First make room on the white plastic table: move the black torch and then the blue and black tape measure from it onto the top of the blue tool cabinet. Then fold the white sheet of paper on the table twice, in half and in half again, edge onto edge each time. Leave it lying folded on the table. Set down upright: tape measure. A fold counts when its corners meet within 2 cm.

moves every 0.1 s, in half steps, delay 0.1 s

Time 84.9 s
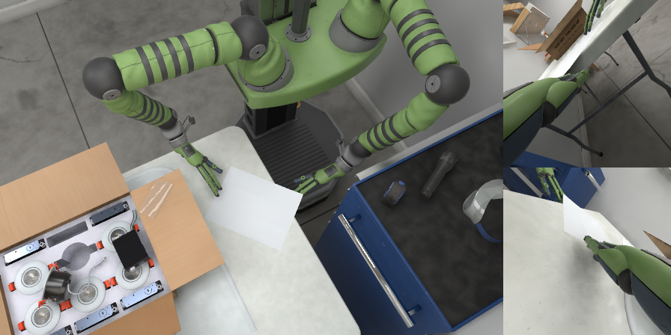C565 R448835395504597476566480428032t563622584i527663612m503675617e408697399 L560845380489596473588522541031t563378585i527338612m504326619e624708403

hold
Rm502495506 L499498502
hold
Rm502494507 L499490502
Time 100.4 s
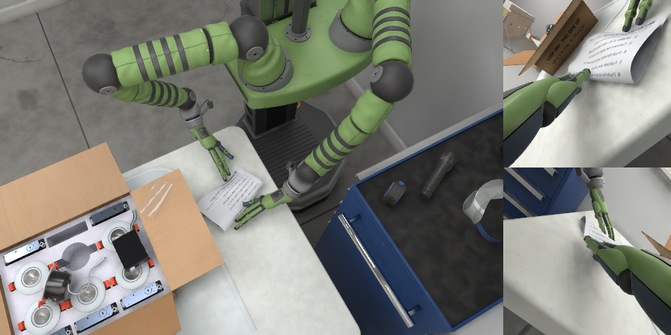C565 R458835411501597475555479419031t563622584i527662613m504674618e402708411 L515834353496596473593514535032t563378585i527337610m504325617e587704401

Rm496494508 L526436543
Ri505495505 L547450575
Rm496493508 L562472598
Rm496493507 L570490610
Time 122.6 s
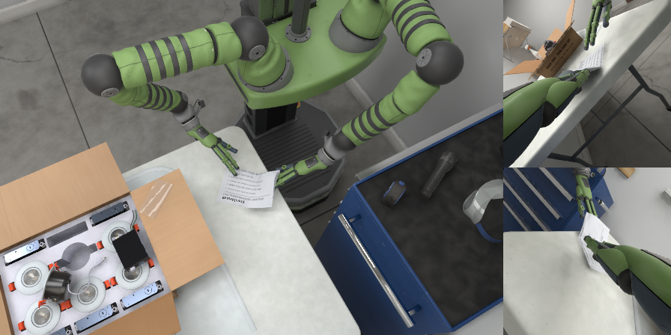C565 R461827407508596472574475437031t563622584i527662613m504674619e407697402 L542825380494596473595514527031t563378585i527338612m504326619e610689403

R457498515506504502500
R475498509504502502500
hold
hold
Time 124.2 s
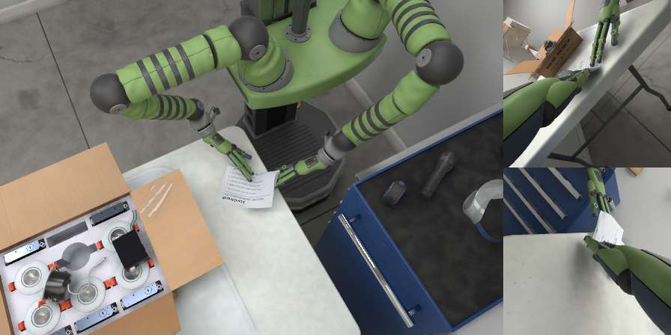C565 R474836405507596471574476438031t563622584i527663612m504674619e407713399 L542825380494596473595514527031t563378585i527338612m504326619e610689403

L496524531500504504500
Ri501496505m502496504 L494534541501506507500
Ri501495507m502495506 L494536543501506509500
Ri501494508m502494506 L487530538500506506500
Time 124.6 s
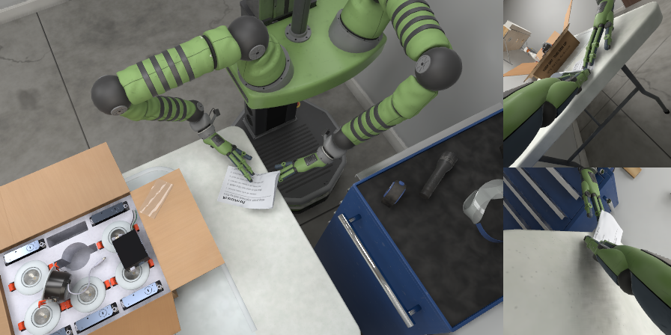C565 R474839405510595470574472438034t563622584i527666608m503677615e407716400 L541830385490596474596516524031t563378585i527338612m504326619e611693402

Ri501493508m502494507 L480520529500504504500
R497504503504500506500i501492508m503493507 L475510520
Ri501492508m503493507 L473502513
Ri501492509m503493508 L475496509
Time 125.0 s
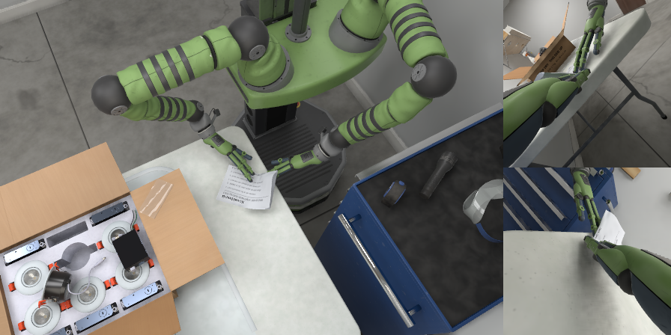C565 R475838405510595469573472438033t563622584i527665609m503675616e407716400 L537834390487596475596519522031t563378585i527338612m504326619e611699401

Ri501492509 L480492507
Ri500492509 L483488506
Ri500491510m503493508 L487484506
L487484506
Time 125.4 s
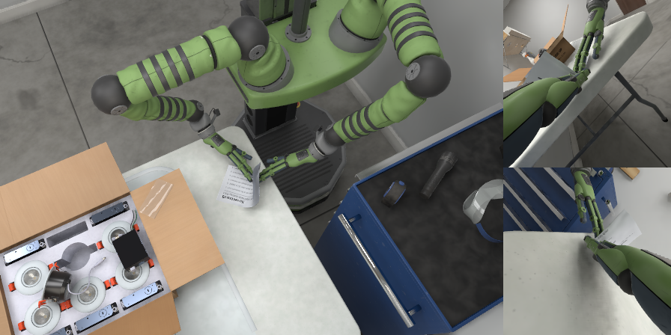C565 R475838405511594469573471438032t563622584i527664610m504675617e407716400 L533832391487596475596519522031t563378585i527338612m504326619e607698401

Ri500491510m503493508 L487484506
Ri500491510
Rm503493508
Ri500490510
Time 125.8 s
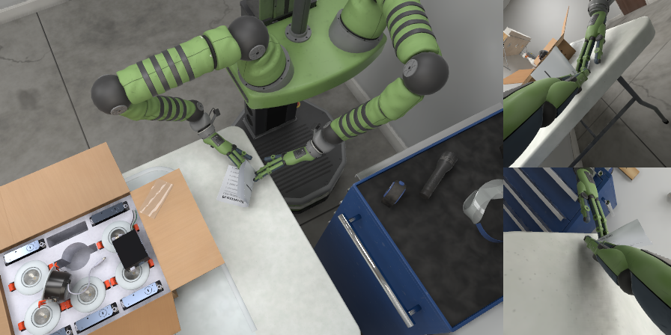C565 R475838405511594469573471438032t563622584i527663611m504674618e406716400 L531830391487596475596519522031t563378585i527338612m504326619e605696401

hold
Ri500490510
hold
Rm503493507 L497496501
L490490503499500497500
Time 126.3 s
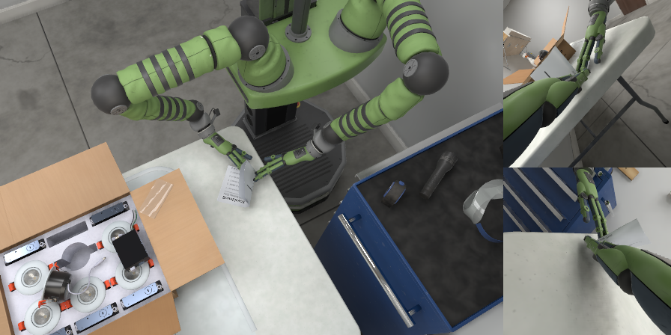C565 R475838405511594468573471438031t563622584i527663612m504674619e406716400 L531830391487596475596519522031t563378585i527338612m504326619e605696401

Ri500490510 L484484502
Rm504493507 L480482501499500497500
L480484496499498497500
L477488493
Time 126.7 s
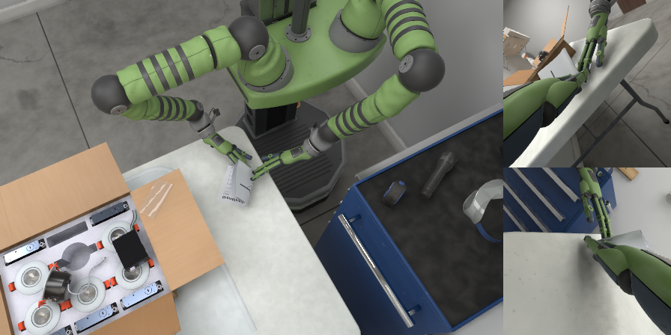C565 R475838405511594468573471438031t563622584i527662612m504673619e406716400 L529828391489596474596517522031t563378585i527338612m504326619e601693402

Ri500491510m504494507 L475490492499500497500
L478492491499500497500
L481492492
L489494495
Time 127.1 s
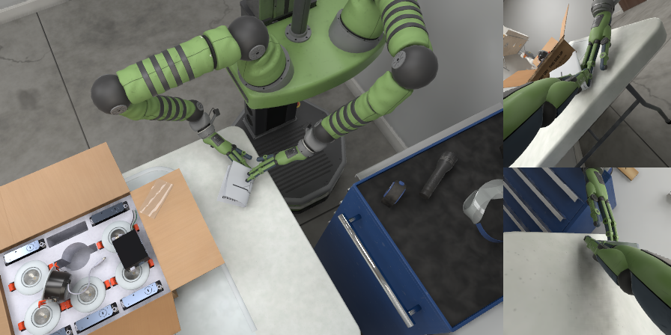C565 R475838405511594468573470438031t563622584i527663612m504674619e406716400 L525827389490596474596516523031t563378585i527338612m504326619e596691402

Rm503494506
Ri499490511
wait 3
Ri500489510
R495506502
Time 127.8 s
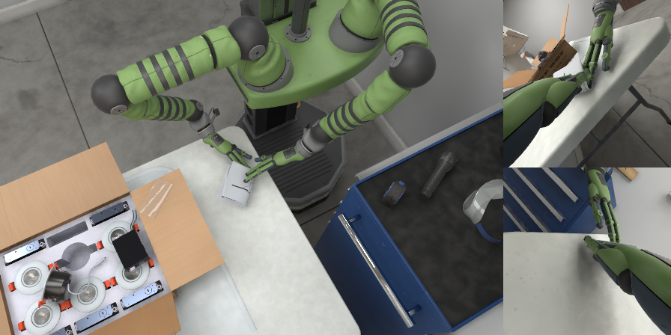C565 R475838405512594468573470439031t563622584i527663612m504673619e406716400 L523826389490596474596516523031t563378585i527338612m504326619e595690402

R492496503
R485488505m503495505
R471488508
R457492511i499493507m502498502
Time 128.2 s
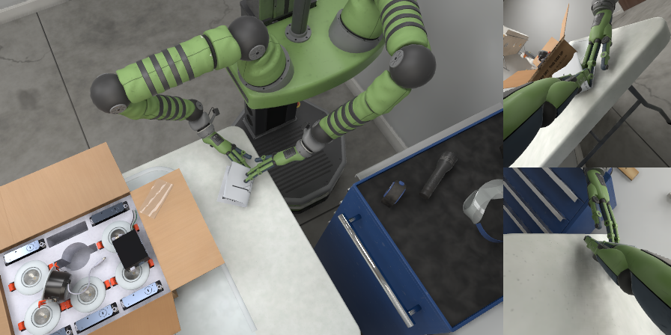C565 R474837405511594469573471438028t563622584i527659615m506671622e406714400 L524826389490596474596516523031t563378585i527338612m504326619e595691402

R447494513i499495505m501500500
R444494512i499497503m499501499
R442494511505500504500i500498502m498503497
R444494512506500502500i500500501m497504496
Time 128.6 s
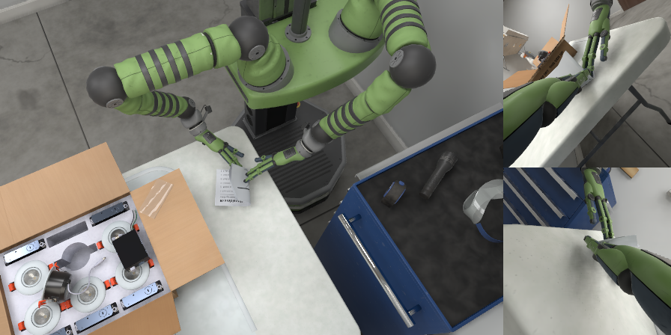C565 R467835406509595470574473438026t563622584i527657618m507669623e406708401 L523826389490596474596516523031t563378585i527338612m504326619e595690402

R444492512506500502500i501501499
R446492511506502502500i501502498
R451490510i500504496
R462492508504500502500i500504496
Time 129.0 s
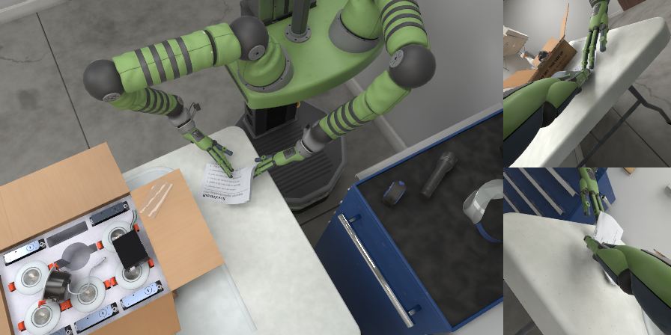C565 R457834408508596473574476437028t563622584i527657618m504673619e406702402 L524826389490596474596516523031t563378585i527338612m504326619e595690402

R478494506502500501500i500503497 L499500502
hold
hold
hold
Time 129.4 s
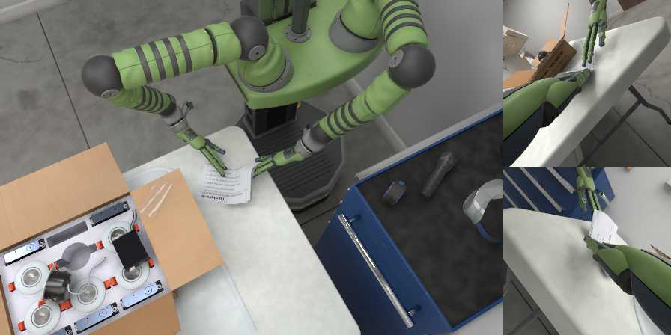C565 R450833409508596475574478437031t563622584i527662613m504673619e406700403 L523826389490596474596516523031t563378585i527338612m504326619e595691402

hold
R483492500500498500500
R465484497500496500500
R446480495500494500500
R439482495500494500500
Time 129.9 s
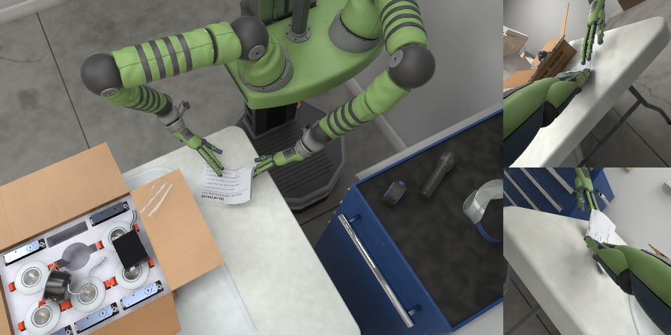C565 R446832409508596475575478438031t563622584i527662613m504673619e407698403 L523826389490596474596516523031t563378585i527338612m504326619e595691402

R432488498500494500500
R430492497500494500500
R437502500500494500500
R448514501
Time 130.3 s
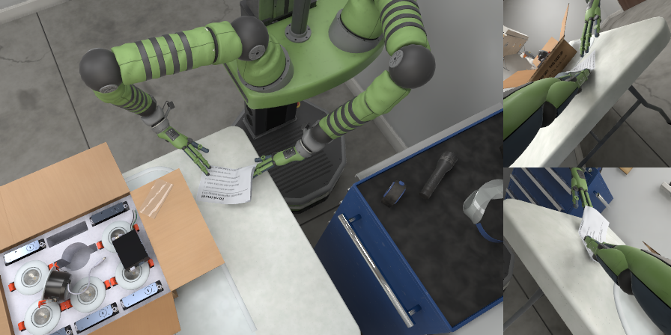C565 R434830408509596475577477441031t563622584i527662613m504673619e408693402 L523826389490596474596516523031t563378585i527338612m504326619e595691402

R470526501
R487532501
R499532502
R501530503
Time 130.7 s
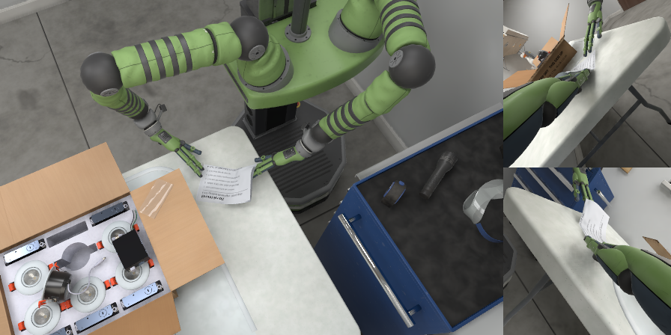C565 R429834408510596476578477442031t563622584i527662613m504673619e407697402 L523826389490596474596516523031t563378585i527338612m504326619e595691402

R501520503
hold
Ri501497503
Ri501496504m501496504
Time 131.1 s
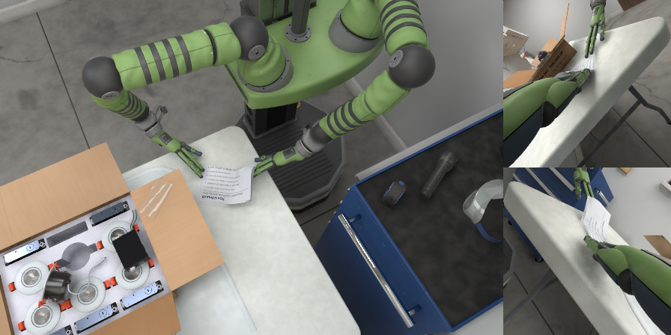C565 R429837408511596474577475442034t563622584i526665609m503677616e406702403 L523826389490596474596516523031t563378585i527338612m504326619e595691402

Rm501496505
Ri501495505m501495506
R499502502
Ri501495506m501494506
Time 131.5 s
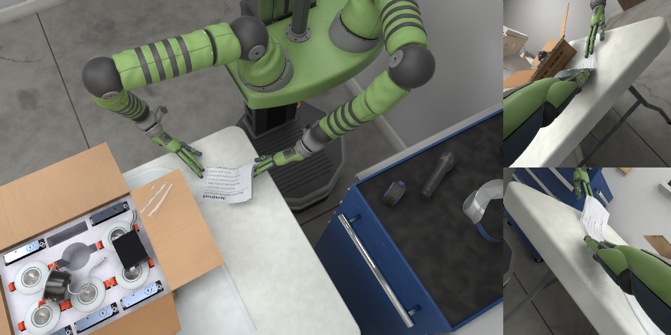C565 R429837408512596474577475442033t563622584i526664610m504676616e406702403 L523826389490596474596516523031t563378585i527338612m504326619e595691402

Ri502495506m501494507
hold
Ri502494506m501494507
Ri501494506
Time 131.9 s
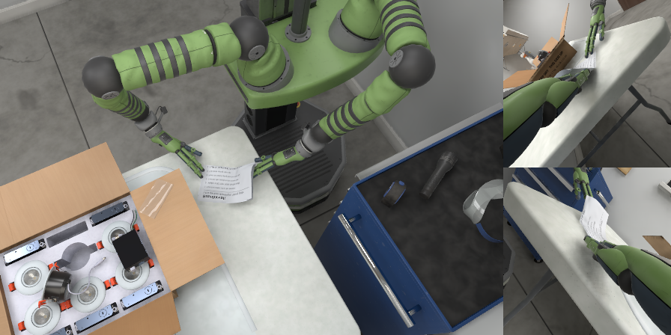C565 R429837408512596474577475442032t563622584i527663611m504675617e406702403 L523826389490596474596516523031t563378585i527338612m504326619e595691402

Ri501494507m501493507
hold
Rm500493507
hold
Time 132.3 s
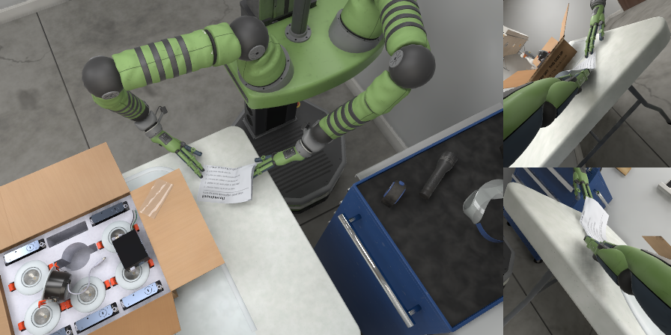C565 R429837407512596474577474442031t563622584i527663612m504674618e406702403 L523826389490596474596516523031t563378585i527338612m504326619e595691402

hold
Rm501494507
Ri502494506
R503506503 L502500501
R507506503 L502504501
